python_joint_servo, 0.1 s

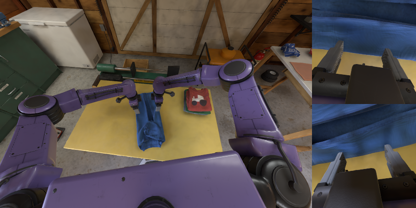R joints 100 19 52 87 -56 -62 -15, 514 -71 40, -1 8 -100, 100 0 -1, 84. L joints 85 27 72 87 -69 -77 -7, 514 69 41, 0 -9 -100, -100 0 0, 84. Torso joints 781. Base. Head -8 58. Camera 120 -10 682, 53 -7 -85, -14 -99 0
right.servo_j([1.747, 0.333, 0.905, 1.515, -0.984, -1.075, -0.258])
right.gripper.move(0.084)
left.servo_j([1.492, 0.464, 1.256, 1.521, -1.198, -1.345, -0.129])
left.gripper.move(0.084)
torso.move(0.781)
base.move(0.000, 0.000, 0.000)
head.move(-0.138, 1.011)

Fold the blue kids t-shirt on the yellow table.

right.servo_j([1.720, 0.327, 0.979, 1.393, -0.905, -1.156, -0.339])
right.gripper.move(0.055)
left.servo_j([1.497, 0.443, 1.310, 1.413, -1.123, -1.379, -0.222])
left.gripper.move(0.059)
